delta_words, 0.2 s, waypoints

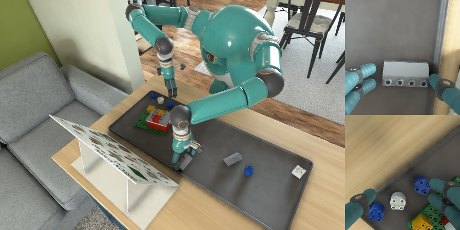R -72 695 830, 0 100 0, 29 0 -96, 73, tips 0 -46 146, 12 45 146, -12 44 146. L -17 744 473, 0 100 -1, -62 -1 -79, 73, tips 0 45 145, 12 -44 147, -12 -45 147. Base. Camera 775, -6 72 69, 100 8 0

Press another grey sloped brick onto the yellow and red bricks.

R right 0 open 1t500500500i500500500m500500500 L right 7 down 4 away 9 tipright 1 open 1t500501500i500499500m500500500 B500500500
